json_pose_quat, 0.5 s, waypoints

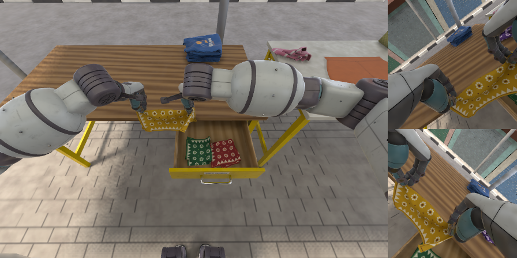R 631 21 919, 0 -5 -100, 98 21 -1, 0, tips 24 51 151, 31 70 155, 6 67 153. L 630 224 920, 1 1 -100, -100 6 -1, 0, tips 22 -54 150, 29 -70 154, 6 -65 152. Base. Head 0 56. Camera 197 0 1408, 56 0 -83, 0 -100 0
{"right": {"position": [0.631, 0.021, 0.919], "rotation": [0.017, 0.628, 0.777, -0.021], "gripper": 0.000, "thumb": [0.024, 0.051, 0.151], "index": [0.031, 0.070, 0.155], "middle": [0.006, 0.067, 0.153]}, "left": {"position": [0.630, 0.224, 0.920], "rotation": [0.005, -0.686, 0.728, -0.001], "gripper": 0.000, "thumb": [0.022, -0.054, 0.150], "index": [0.029, -0.070, 0.154], "middle": [0.006, -0.065, 0.152]}, "base": [0.000, 0.000, 0.000], "head": [0.001, 0.976]}

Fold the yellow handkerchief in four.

{"right": {"position": [0.661, 0.021, 0.894], "rotation": [-0.011, 0.625, 0.780, -0.044], "thumb": [0.024, 0.072, 0.143], "index": [0.029, 0.054, 0.148], "middle": [0.007, 0.062, 0.150]}, "left": {"position": [0.660, 0.224, 0.895], "rotation": [-0.025, -0.685, 0.727, 0.026], "thumb": [0.024, -0.071, 0.143], "index": [0.029, -0.056, 0.148], "middle": [0.006, -0.062, 0.150]}, "head": [0.001, 0.975]}
